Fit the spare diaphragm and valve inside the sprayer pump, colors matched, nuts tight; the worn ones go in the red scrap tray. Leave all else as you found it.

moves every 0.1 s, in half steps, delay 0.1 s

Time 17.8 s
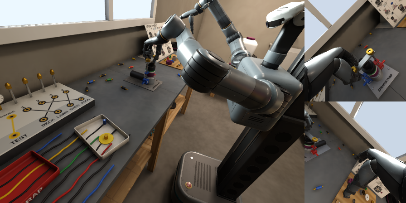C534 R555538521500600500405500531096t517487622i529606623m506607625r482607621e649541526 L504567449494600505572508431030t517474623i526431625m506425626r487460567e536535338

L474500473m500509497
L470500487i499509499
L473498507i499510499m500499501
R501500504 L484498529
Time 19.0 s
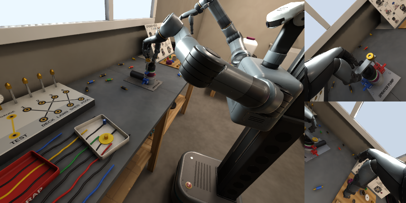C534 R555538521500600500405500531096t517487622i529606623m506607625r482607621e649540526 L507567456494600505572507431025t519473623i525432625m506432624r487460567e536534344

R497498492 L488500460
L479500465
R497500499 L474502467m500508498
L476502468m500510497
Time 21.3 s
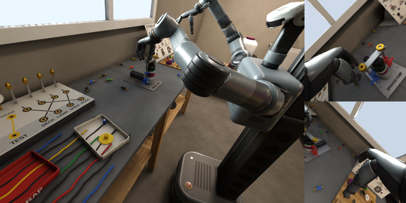C534 R555537520500600500405500531096t517487622i529606623m506607625r482607621e649541526 L497567448495600505572507431026t517474624i525432625m506432625r487460567e535536341

L514498533
L526498533e500490523
R501500504 L536500532t506494500
R503502508 L545502521t509489499
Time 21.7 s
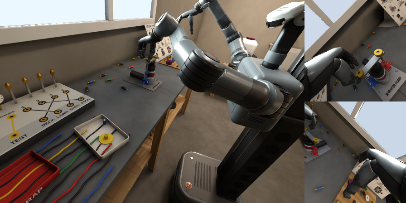C534 R554537519500600500405500531096t517487622i529606623m506607625r482607621e648540526 L500567453495600505573507432035t511483624i525432625m506432625r487460567e535535345

R503502508 L543502502t507488498
L522500478t501497499
R497496492 L497500461t498501500
L483500464
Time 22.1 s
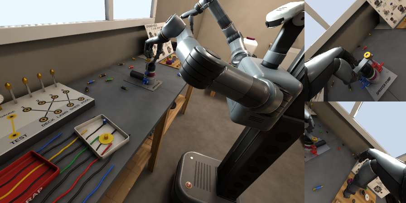C534 R555537521500600500405500531096t517487622i529606623m506607625r482607621e649540526 L507567453494600505572508431025t519472623i525432625m506430625r487460567e536535342

L476502466
L476502466m500509497
R501498496 L477502470t500501500m500509497
L472500480i499507499m500507497
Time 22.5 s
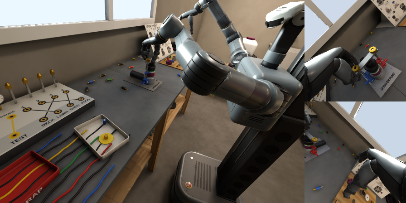C534 R555538521500600500405500531096t517487622i529606623m506607625r482607621e648541526 L502567447494600505572508431030t517474623i526425626m506431625r487460567e536536337

L469500496i499510498m500501500e500496506
L479498518i499508498m500498501
R503502503 L491498535i500501500
L505498539i500498501
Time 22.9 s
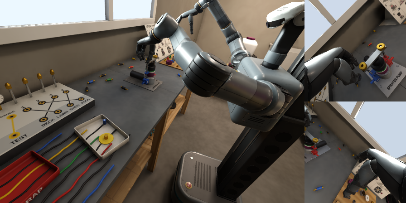C534 R554537520500600500405500531096t517487622i529606623m506607625r482607621e648541526 L497567447495600505573507432024t517474623i525434624m506433624r487460567e536535341

R503500501 L516498535
L526498533
L536500532t507493500
R503502508 L543502521t508488500
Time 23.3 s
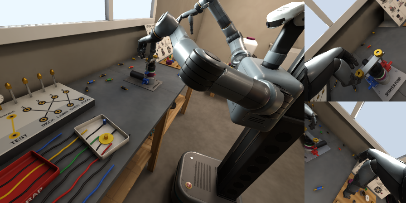C534 R555537519500600501405500531096t517487622i529606623m506607625r482607621e649540526 L500566453495600505573507432035t512484624i525432625m506432624r487460567e535535346

L540502501t506488499
L521500476t501497500
R497496492 L497500461t499501500
L482500462t498503500
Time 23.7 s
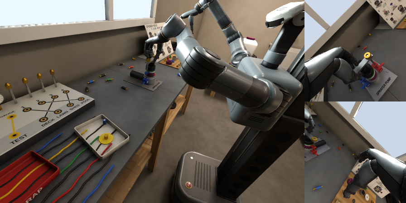C534 R555538521500600500405500531096t517487622i529606623m506607625r482607621e649541526 L507567453494600505572508431024t519472623i525432625m506431625r487460567e536535342

R497500499 L475502464e507498470
L476502466m500508498
R500498494 L477500470m500509498
L472500480i499507499m500507498
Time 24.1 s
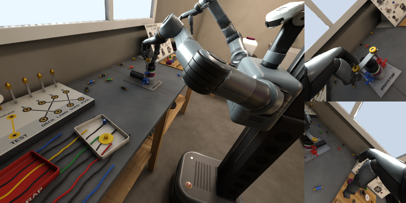C534 R555538521500600500405500531096t517487622i529606623m506607625r482607621e648541526 L502567447494600505572508431030t517474623i526425626m506431625r487460567e537535337

L469500496i499510498m500501500
R500500500 L479500518i499508498m500498500
R501502504 L491498535i500501500m500497501
L504498537i500498500
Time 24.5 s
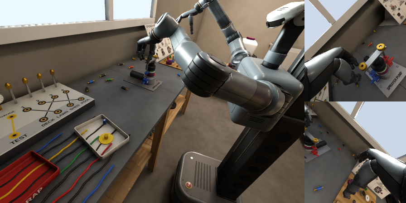C534 R554537519500600500405500531096t517487622i529606623m506607625r482607621e648541526 L497567447495600505573507432024t517474623i525435624m506433624r487460567e536536341

R503500503 L516498535
L526498533i500499500
R503498503 L536500532t506493500
L543502519t507489500e503490503
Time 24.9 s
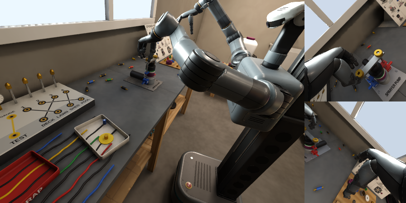C534 R555537519500600501405500531096t517487622i529606623m506607625r482607621e649540526 L500566453495600505572507431035t514483624i525432624m506432625r487460567e535535346

L540504499t504490499
R499500496 L521502474t501498499
R497498492 L497500461t499501500
L483500464
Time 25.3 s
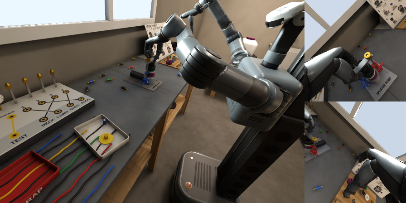C534 R555538520500600500405500531096t517487622i529606623m506607625r482607621e649541526 L507567453494600505572508431025t519472623i525432624m506430625r487460567e536534342

L478502472
R499500498 L480500492497500497500t499501500m500509498
L484500510494500494500m500508498
R501498497 L492500513m500506498
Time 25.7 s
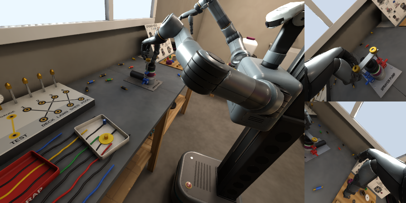C534 R555538520500600500405500531096t517487622i529606623m506607625r482607621e648541527 L502567449496600504572506431027t517474624i526430625m506432625r487460567e536535342

L497500510m500501500
Lm500498500
R502500499 Lm500497501
hold
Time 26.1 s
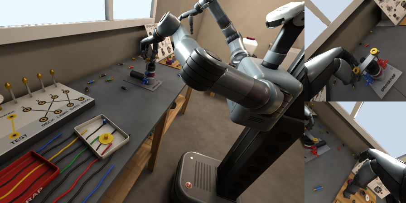C534 R555538520500600500405500531096t517487622i529606623m506607625r482607621e648541526 L502567451497600502572504431026t517475624i525432624m506433624r487460567e536535343

hold
L498500501
L497500503
hold
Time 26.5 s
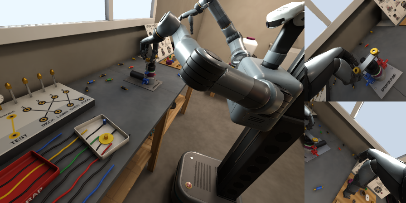C534 R555538520500600500405500531096t517487622i529606623m506607625r482607621e649541526 L501567451497600502572504431026t517475624i525432624m506432625r487460567e535535343

hold
Lt500499500
hold
Li500502500m500503500
Li500504500m500505500
Lt500499500m500505500
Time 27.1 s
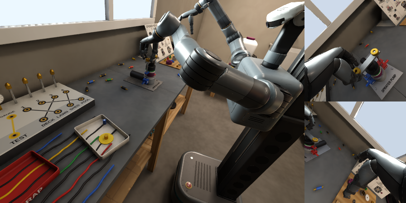C534 R555538520500600500405500531096t517487622i529606623m506607625r482607621e649541526 L501567451497600502572504431026t517476624i525433624m506433625r487460567e535535344

Li500504500m500505500
Li500504500m500505500
Li500504500m500505500
Li500504500m500500499
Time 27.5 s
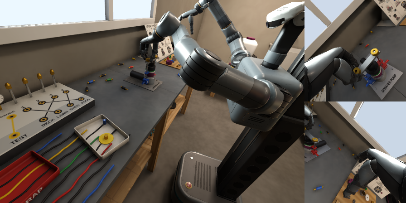C534 R555538520500600500405500531096t517487622i529606623m506607625r482607621e649541526 L501567451497600502572504431021t517476624i525438624m506439625r487460567e535535344

L500502500i500504500m500499499
Lt500496499i500500499m500502499
Lt501491498i500501499m500506499r500500499
Lt501488497i500503498m500507498r500500497
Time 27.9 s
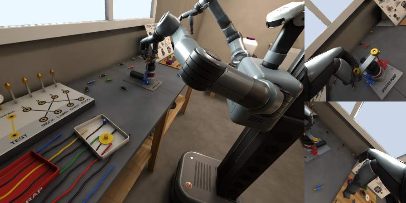C534 R555538520500600500405500531096t517487622i529606623m506607625r482607621e649541526 L501567451497600502572504431020t517476624i525440624m506439625r487460567e535535344

Lt501489498i500505499
Lr500500497
Lr500500497
Lr500500497
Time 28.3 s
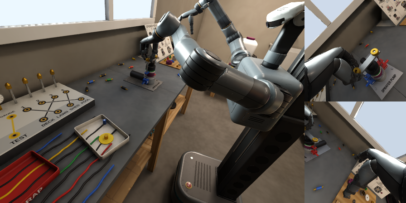C534 R555538520500600500405500531096t517487622i529606623m506607625r482607621e649541526 L501567451497600502572504431018t517474624i525440624m506440625r487460563e535535344

hold
L500500500t501489498r500500497
hold
L500498500m500506498r500499497
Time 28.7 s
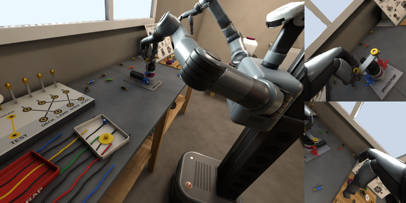C534 R555538520500600500405500531096t517487622i529606623m506607625r482607621e649541526 L501567451497600502572504431018t517474624i525440624m506440625r487460559e535535344

L500496500t501488497
L500494500m500507497
L500494500i500505498r500499499
hold
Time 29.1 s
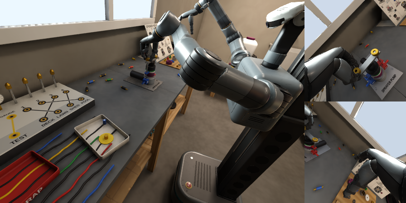C534 R555538520500600500405500531096t517487622i529606623m506607625r482607621e649541526 L501566451497600502572504431018t517474624i525440624m506440625r487459557e535535344

Lt501488497r500499499
Lt501487497r500499499
hold
L502498499
L504486499t501486497i500506499m500508497
L511476494
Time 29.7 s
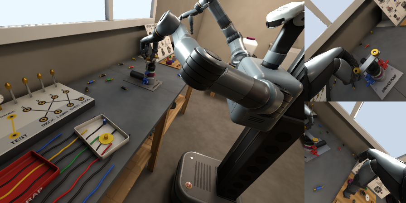C534 R555538520500600500405500531096t517487622i529606623m506607625r482607621e649541526 L501565451497600502572504431018t517474624i525440624m506440625r486457556e536534344

L530478488e508484487
L548492479e510486473
L563516474499500498500e508496463
L572542471e507506459
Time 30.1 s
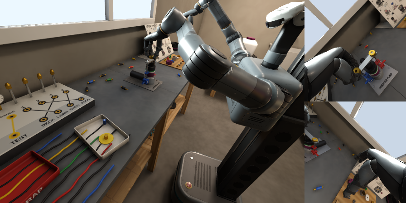C534 R555538520500600500405500531096t517487622i529606623m506607625r482607621e649540526 L509563448497600503572504431018t517474624i525440625m506440625r486457556e537532339

L569562472
L559576475
L547586482
L535592486
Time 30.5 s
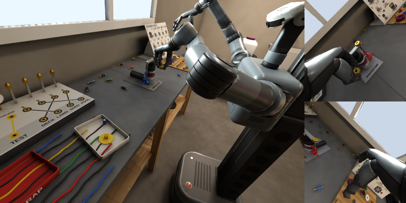C534 R555538520500600500405500531096t517487622i529606623m506607625r482607621e649541526 L523577442497600502573504431018t517474624i525440625m506440625r486457556e538537332

L525592492e491538492
L515586495e492534494
L509572497e492532503
L506556498e494526500
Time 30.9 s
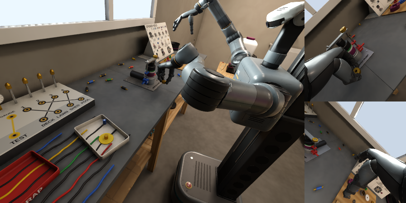C534 R555538520500600500405500531096t517487622i529606623m506607625r482607621e649540526 L527597441498600502572503431018t517474624i525440625m506440625r486457556e536545331

L500540500
L500528500
L500520500502500499500
L500514500
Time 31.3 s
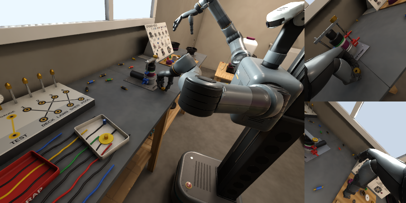C534 R555538520500600500405500531096t517487622i529606623m506607625r482607621e649540526 L528605441498600502573503431018t517474624i525440625m506440625r486457556e535549331

hold
hold
hold
Lt500493499i500503499m500504498
L500498500t499500500i500501500m500501500
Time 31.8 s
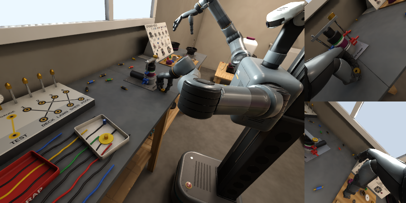C534 R555538520500600500405500531096t517487622i529606623m506607625r482607621e649540526 L528606441498600503572503431018t517474624i525440625m506440625r486457556e535549331

Lt500501500i500499500m500499500
Lt500501500i500498500m500498500
Lt501501500i500497500m500497500
L500496500t500502500i500497500m500497500
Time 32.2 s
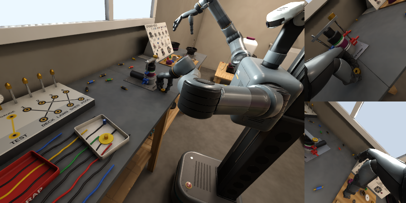C534 R555538520500600500405500531096t517487622i529606623m506607625r482607621e649540526 L528606441498600503572503431022t516476624i525438625m506438625r486457556e535549331

L500480500t500507500i501490500m500489500r500501504
L500460500t500511500i501485500m500485500r500501505
L499434503501500502500t500510499i501486499m500486499r500501505
L494414508501502502500t500505499r500501505
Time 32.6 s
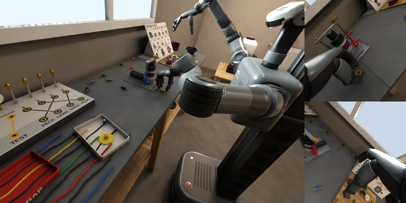C534 R555538520500600500405500531096t517487622i529606623m506607625r482607621e649540526 L528600441498600503572504431042t517484624i526426625m506426625r487458560e536545331

L488404519501504504500t500500499i500496500r500501505e508452510
L482402534503506503500t500499500r500501504e505454521
L476406546506508504500e501464534
L470412555506508504500r500500501e498470543
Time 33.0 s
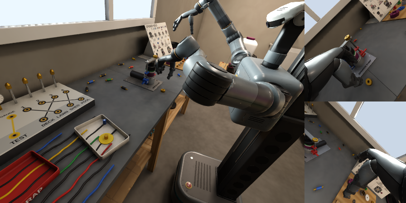C534 R555538520500600500405500531096t517487622i529606623m506607625r482607621e649540526 L525579446496600505570507429050t517486623i527420625m506420624r487460566e537536335

L466422562504508505500r500500501
L465430569504508505500
L463440572506506504500
L464454567506504504500
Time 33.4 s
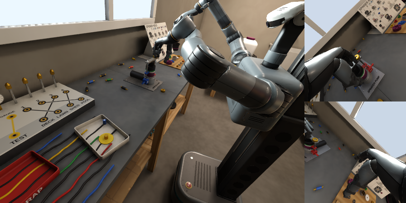C534 R555538520500600500405500531096t517487622i529606623m506607625r482607621e649540526 L517562460493599508565511425050t517486623i527420625m506420624r487460567e536532349

L470472553503504503500
L479488537
L488504521
L496516508503500501500
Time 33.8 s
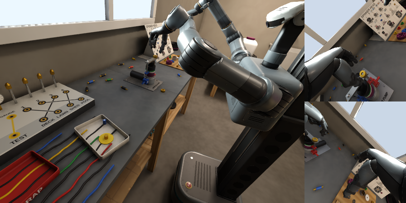C534 R555538520500600500405500531096t517487622i529606623m506607625r482607621e649540526 L512557471492599510563513423050t517486623i527420625m506420624r487460567e536532358

L500514500
hold
hold
hold
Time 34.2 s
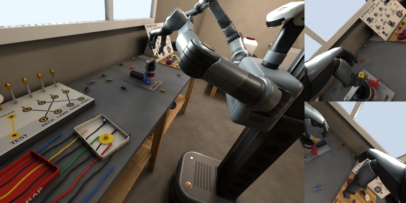C534 R555538520500600500405500531096t517487622i529606623m506607625r482607621e649540526 L512559472492599511563514424050t517486623i527420625m506420624r487460567e535533357

hold
L499520498t500495500i500505500m500505500
L501538497e497508492
L501542497498500501500t500495500i500505500m500505500
L502532499t500496500i500505500m500505500
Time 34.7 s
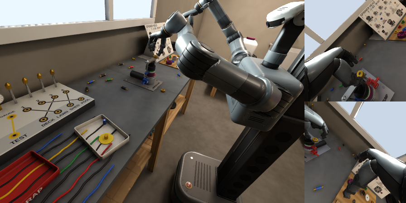C534 R555538520500600500405500531096t517487622i529606623m506607625r482607621e649541526 L512565471491599511563514424042t517483624i526424625m506425624r487460567e535534356

L502520499t500496500i499505500m500505500
Lt500496500i499505500m500505500
Lt500496500i499505500m500505500
L500500500t500496500i499506500m500505500
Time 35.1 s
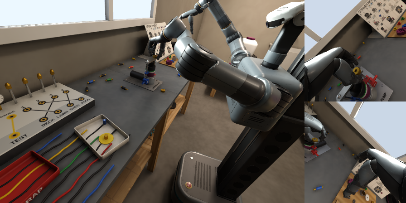C534 R555538520500600500405500531096t517487622i529606623m506607625r482607621e649540526 L512568471491599510563514424032t517478624i526430625m506430624r487460567e535535356

Lt500496500i499506500m500505500
Lt500496500i499506500m500505500
Lt500501500i499506500m500505500
Li499506500m500505500
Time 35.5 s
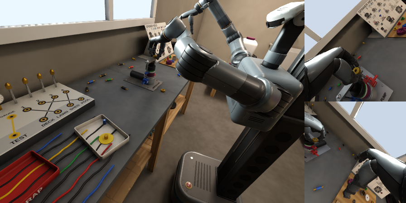C534 R555538520500600500405500531096t517487622i529606623m506607625r482607621e649540526 L512568471491599510563514424023t517476624i525437625m506436624r487460567e535535356

Li500502500m500505500
Lm500505500
Lt501487497i499507497m500504498
Lt503467489i499517493m500512493r500500497
Lt505456481i498524490m500518489
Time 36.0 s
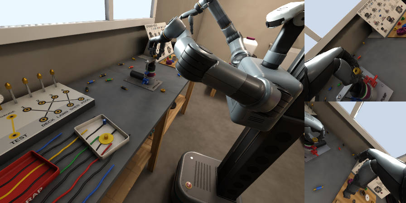C534 R555538520500600500405500531096t517487622i529606623m506607625r482607621e649540526 L512568471491599510563514424019t517475623i525440625m506441625r487460567e535535356

Lt505461483i498522491m500517491r500500497
L500498500501498502500t506455477i498526488m500520488r500500497
L498498501501484502500t507452473i498528485m500522486r500500497
L498498501500470500500t508450471i498530484m500524485r500500497
